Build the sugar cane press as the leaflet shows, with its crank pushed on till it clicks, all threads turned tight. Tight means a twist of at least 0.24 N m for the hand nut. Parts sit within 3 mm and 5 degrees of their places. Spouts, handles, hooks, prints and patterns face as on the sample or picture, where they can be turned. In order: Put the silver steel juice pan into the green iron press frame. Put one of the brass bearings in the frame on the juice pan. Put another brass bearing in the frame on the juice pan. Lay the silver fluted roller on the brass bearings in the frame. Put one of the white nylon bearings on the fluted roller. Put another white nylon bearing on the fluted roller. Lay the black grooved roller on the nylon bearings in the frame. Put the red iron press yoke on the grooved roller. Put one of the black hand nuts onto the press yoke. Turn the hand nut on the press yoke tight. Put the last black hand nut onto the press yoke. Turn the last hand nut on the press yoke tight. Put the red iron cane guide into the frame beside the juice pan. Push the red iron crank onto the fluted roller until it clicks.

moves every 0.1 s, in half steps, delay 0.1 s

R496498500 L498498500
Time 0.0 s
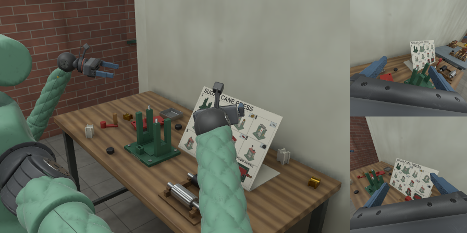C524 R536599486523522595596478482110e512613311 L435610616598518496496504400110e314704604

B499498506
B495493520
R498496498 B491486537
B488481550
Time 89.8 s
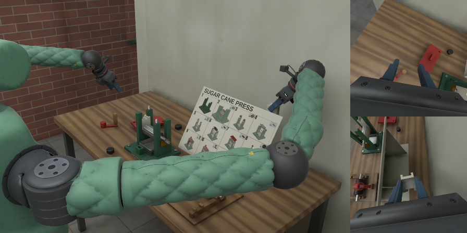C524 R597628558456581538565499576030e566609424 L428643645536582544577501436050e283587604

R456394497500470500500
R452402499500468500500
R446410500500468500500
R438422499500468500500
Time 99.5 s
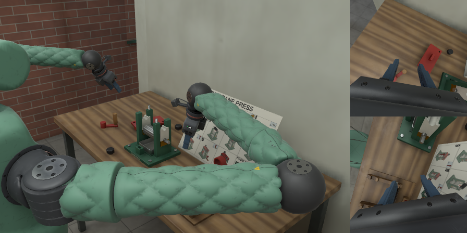C524 R514654530486596524535482592063e566607400 L428643645536582544577501436050e283587604

R530514443498536486500
R529514441498534486500
R529516441498534486500
R530516443500534484500
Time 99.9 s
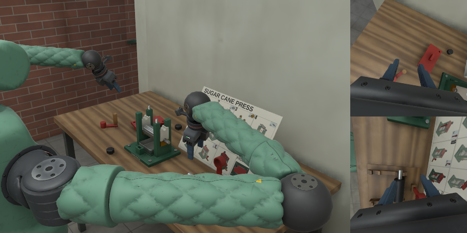C524 R521658517503597524556479580063e565608388 L428643645536582544577501436050e283587604

R528516445500532484500
R523520450497530488500
R521526456497526490500e496504481
R515530469499518492500
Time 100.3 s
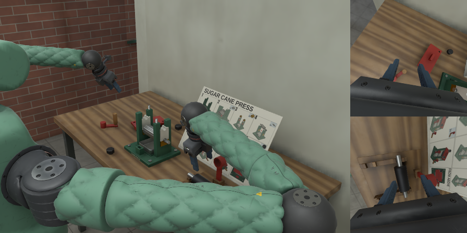C524 R527663506518596520571473565063e563610378 L428643645536582544577501436050e283587604

R510530479501512494500
R503524488
R499516494
R498508498
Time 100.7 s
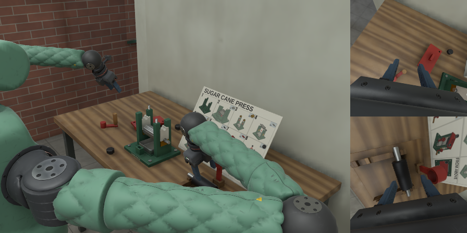C524 R529669502523595519575470560063e562612374 L428643645536582544577501436050e283587604

hold
hold
R498496498
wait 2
R498498500
R496498502
hold
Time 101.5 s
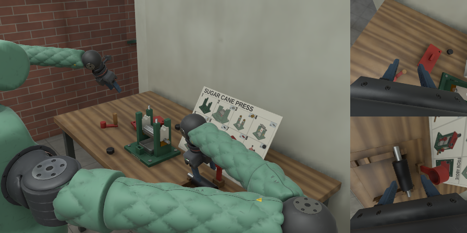C524 R529670502523596519574470560063e562612374 L428643645536582544577501436050e283587604

hold
hold
R498504498
R498514498498502500500
R500524498
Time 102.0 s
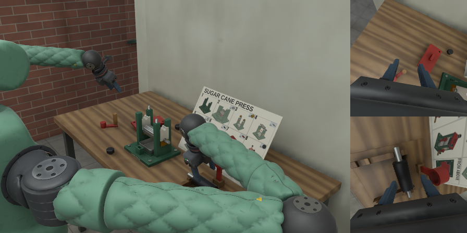C524 R529671502523596519574470560063e562613374 L428643645536582544577501436050e283587604

R500530498
R498532498
R498532498
R498528498
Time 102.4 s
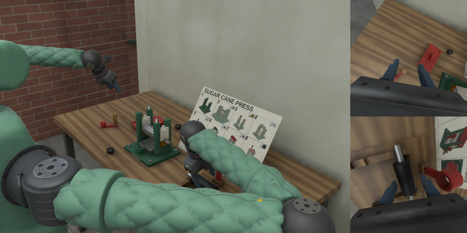C524 R529678502523596517575471559063e562615375 L428643645536582544577501436050e283587604

R498526498
R498518498
R498510498
Re503496510
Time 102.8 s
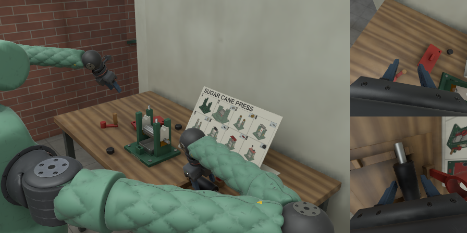C524 R529683502523596517575471559063e562617375 L428643645536582544577501436050e283587604

hold
hold
R498498500500500500460
R500498500500500500460
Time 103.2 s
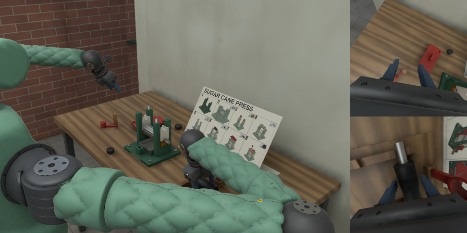C524 R529684501523596517575471559063e562616376 L428643645536582544577501436050e283586604

R500498500500500500460
R498498498500500500460
R498496498500500500490
R498490498500500500490
R498480498500500500490
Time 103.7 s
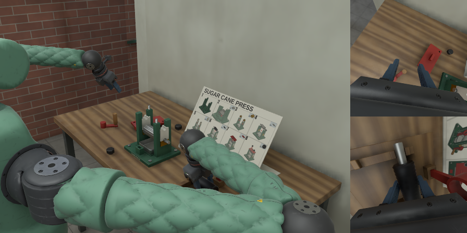C524 R529684502523596517575471559047e562616376 L428643645536582544577501436050e283586604

R498464498
R496450500
R494444497
R496456498
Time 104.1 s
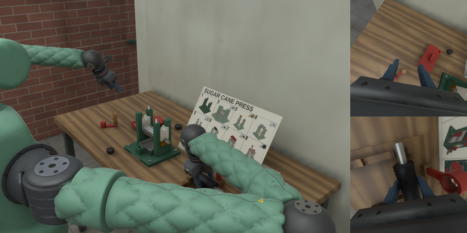C524 R529679502523596517575472560047e562615375 L428643645536582544577501436050e283586604

R498474500
hold
hold
hold
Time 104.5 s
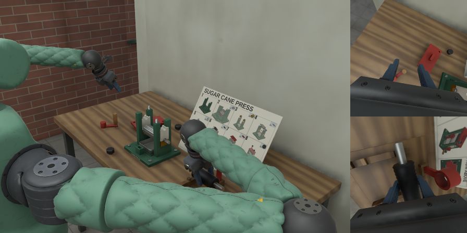C524 R529676502523596517575471560047e562614375 L428643645536582544577501436050e283586604

R489476507
R482464516
R474448531e510482557
R467434547502500498500e512472572
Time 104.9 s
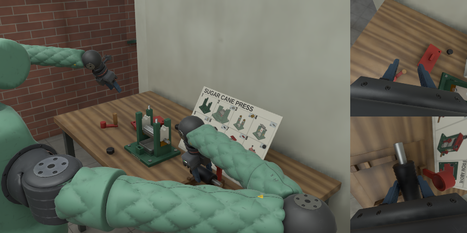C524 R527672504523596517575472560047e563613378 L428643645536582545577501436050e283586604

R458418558e510464592
R455412562e510462596
R453412561e506460597
R453414561e502460597
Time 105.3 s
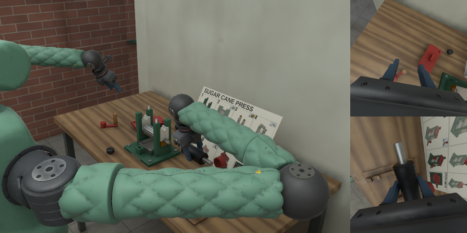C524 R519657517523596517575471559047e565606394 L428643645536582544577501436050e283587604

R455416564e495456600
R453416567e491452602
R450426569e487460605
R446434575e482464609
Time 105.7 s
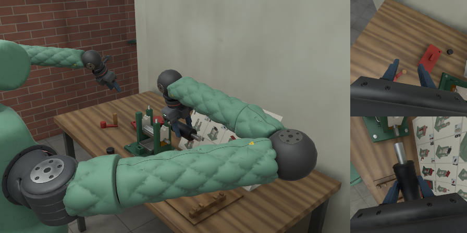C524 R509641532523596517575471559047e565596414 L428643645536582544577501436050e283587604

R443450576e478470610
R441462580e472474614
R441476582e468482613
R441486584e464488611
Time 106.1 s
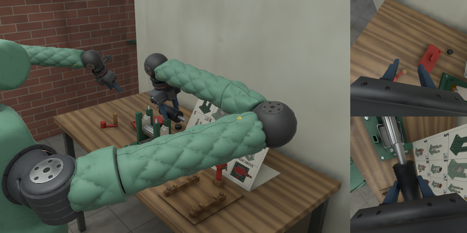C524 R497633551523596517575471559047e561589438 L428643645536582544577501436050e283587604

R441496584e460496610
R441506580e459502604
R446518575e459510596
R457526564e465520581
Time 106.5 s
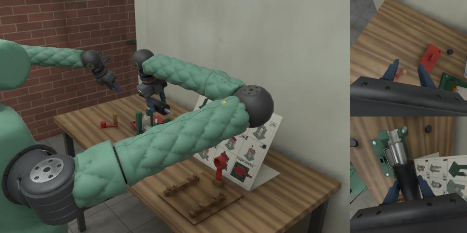C524 R484635571523596517575471559047e553586461 L428643646536582544577500436050e283587604

R469538543e475528560
R481544524e483532542
R493538507e494526521
R500530498e497524514
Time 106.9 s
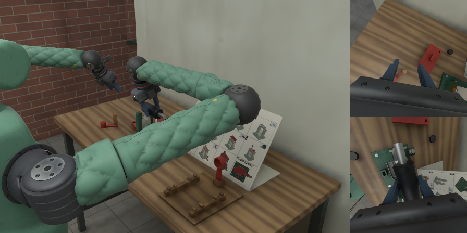C524 R478646580523596518575471559047e548591474 L428643646536582544577500436050e283587604

R503514494e499518508
R500502496e497514510
R500494496e497508508
Re497504506
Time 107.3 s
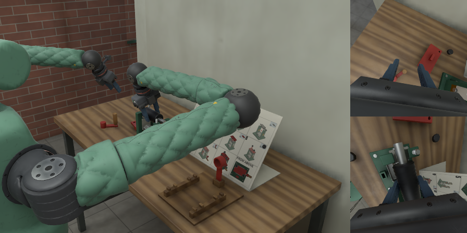C524 R478651580523596518575471559047e548594475 L428643645536582544577500436050e283587604

hold
hold
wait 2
R501488494
hold
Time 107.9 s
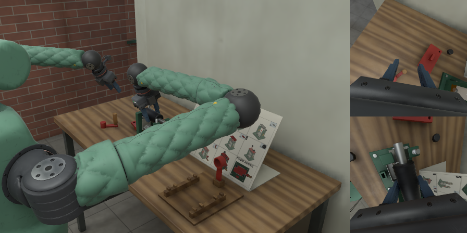C524 R478651580523596518575471559047e548594475 L428643645536582544577500436050e283587604

hold
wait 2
R500492496
R500496496
R500498496
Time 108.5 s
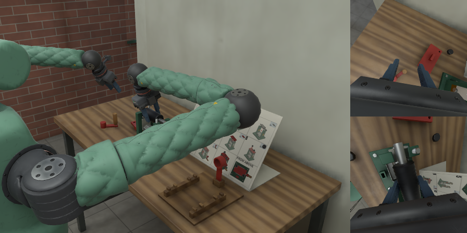C524 R478651580523596518575471559047e548594474 L428643645536582544577500436050e283587604

R500498496
R498498496502500498500
R498498496
R498500496
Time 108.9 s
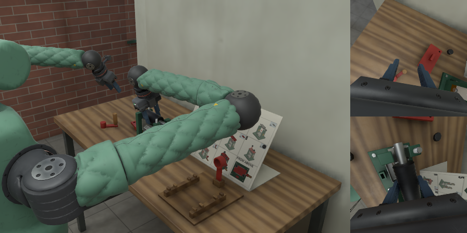C524 R478654580524595518575470559047e548595475 L428643645536582544577500436050e283587604

R500500496
R500498496
R498498496
R498498496
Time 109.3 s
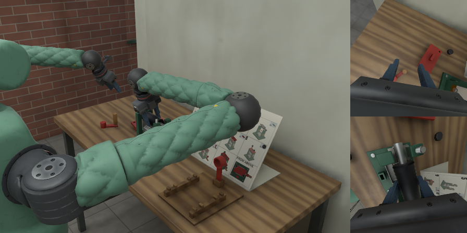C524 R478656580524595518575470559047e548597475 L428643645536582544577500436050e283587604

R498498496
R498498496
R498496496
hold
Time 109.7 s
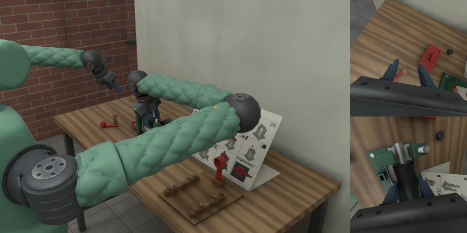C524 R478658580524595518575470559047e548598475 L428643645536582544577500436050e283587604

hold
R500488496
hold
hold
hold
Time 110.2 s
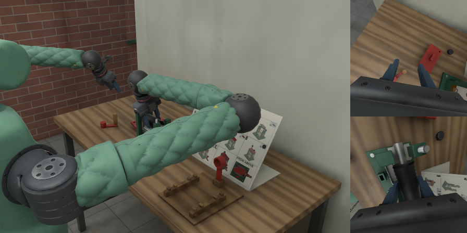C524 R478658580524595518575470559047e548598475 L428643646536582544577500436050e283587604

hold
hold
R498498498500500500511
hold
hold
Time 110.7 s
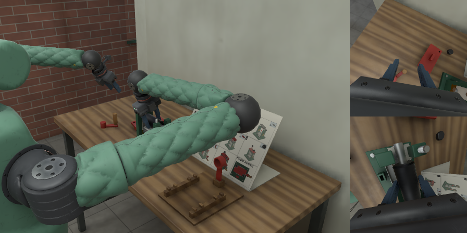C524 R478658580524595518575470559058e548598475 L428643645536582544577500436050e283587604

hold
R502500498
hold
hold
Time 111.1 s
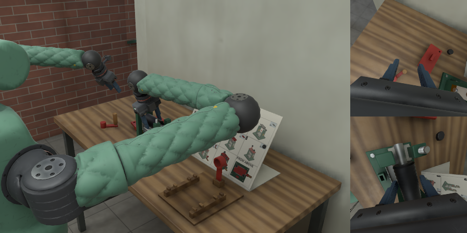C524 R478658580524595518575470559058e548598475 L428643645536582544577500436050e283587604

hold
R498486496 L504498496500496500512
R499474494 L512502497498490500500
R499458492 L523508496496482500500
R501446488502502502500 L531512493494476501500
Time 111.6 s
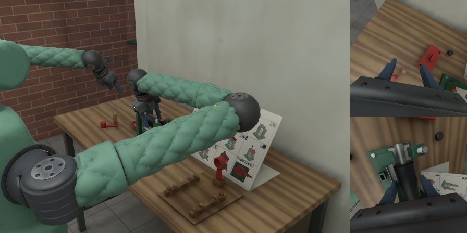C524 R478656580524595518575470559058e548597475 L429644645535582545579500439062e285587604

R510438481504508504500 L535514492494470501500
R523440474505514507500 L539516492494468501500
R535450470507520509500 L539516494492468501500e582488521
R548458465511526511500 L539518494492466499500e584490519
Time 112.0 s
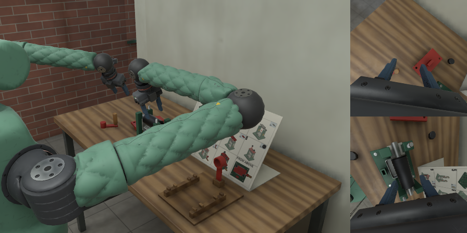C524 R480644576522596519579471554058e550592470 L436648645524585547590498457062e298584608

R555464460513528513500 L539516494494466499500e585494517
R559470458513530513500 L539518492492466501500
R561472460513530513500e528510431 L539518492492466501500
R561476460512530515500 L539518492492466501500
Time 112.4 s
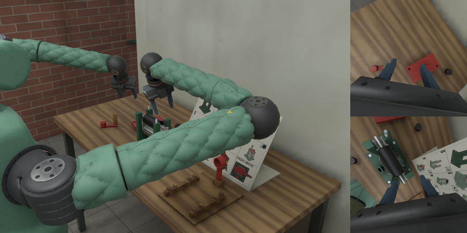C524 R492636568518596524591475534058e557593454 L445653644512588546598496482062e314582611

R559482458513530513500 L539518492494466501500
R559488460513530511500 L539518492494468501500
R563492460515530512500 L539518492492466499500
R563498460515530510500 L539516492492466499500
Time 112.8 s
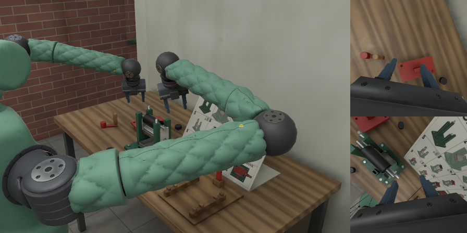C524 R505633560514594530598482510058e562596437 L454658642499590543600497508062e330582613

R560504462517530506500e513524431 L537518492492468501500
R558510462518530504500e512522429 L535520494492468501500
R558514462518530504500 L529524495494472499500
R560518462518530504500 L523530494496476500500
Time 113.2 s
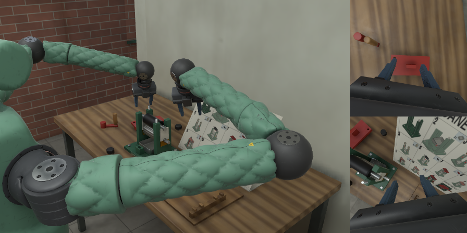C524 R519634551517591538598488485058e565600418 L463662641489593535594499534062e344585613

R562522462518530504500 L519532496496484500500e550522499
R560524462518530504500 L510532497498492500500
R554522466516528504500 L504522498500496500500
R548518469514524503500 L500514500
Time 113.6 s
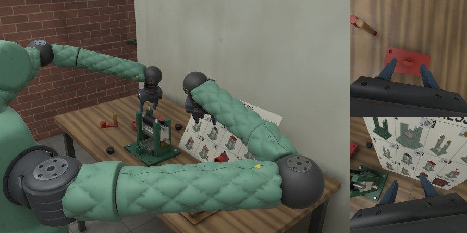C524 R533640543524586546592495462058e566607401 L467670640484594531589500545062e352588613

R535514478512518501500e497514468 L498506502
R520508486508512501500
R507500495
R500498498
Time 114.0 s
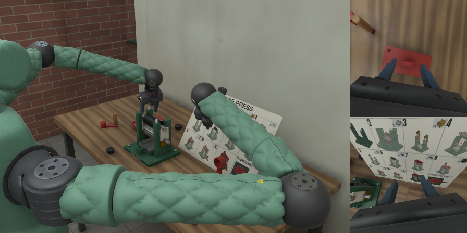C524 R541643537529582549586501448058e565610391 L468672640484594531589500546062e353589613

hold
hold
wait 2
R496496500
R494496501
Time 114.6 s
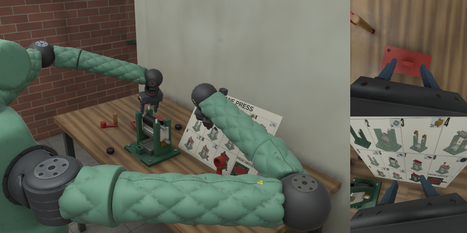C524 R542643537529582549585501448058e565610391 L468672640484594531589500546062e353589613

hold
R496498502
hold
R496496500
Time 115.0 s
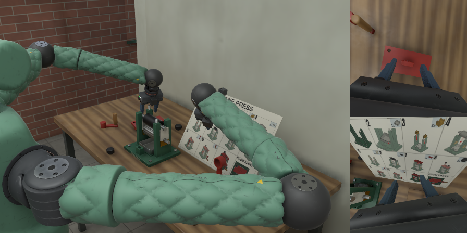C524 R541644538529582549585501448058e565610391 L468672640484594531589500546062e353589613

L496500498
L496506500
L496514502
L496524500
L496530500
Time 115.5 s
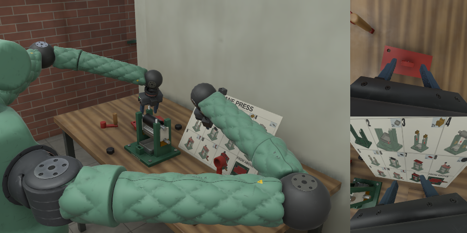C524 R541643538529582549585501448058e565610391 L467674640484594531589500546062e353590613

L496530500
L496524500
L496516500
L498508500
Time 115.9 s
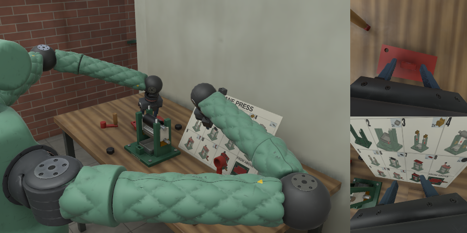C524 R541644538529582549585501448058e565610391 L467681640484594531589500546062e354593614

hold
L498500498
L498498498498500500460
L496498500498500500460
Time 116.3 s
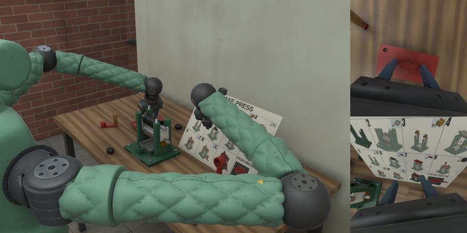C524 R541643538529582549585501448058e565610391 L467682640484594531589500546062e354594614

L496496500500500498460
L498496500500500498490
L498494500500500498490
L498488500500500500490
L498480500
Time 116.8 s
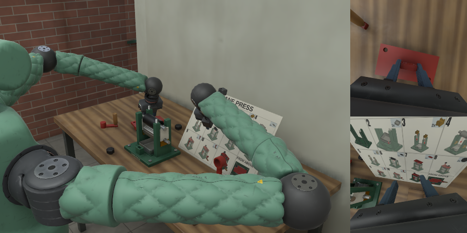C524 R541644538529582549585501448058e565610391 L467682640484594530589500546040e354595614

L498464500
L498454498502500498500
L498452496
L496466496
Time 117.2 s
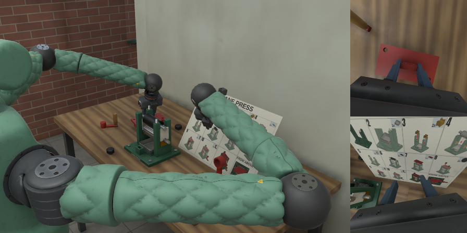C524 R541643538529582549585501448058e565610391 L467677640484594530589500546040e353593614

L498480498
L498490500
hold
hold
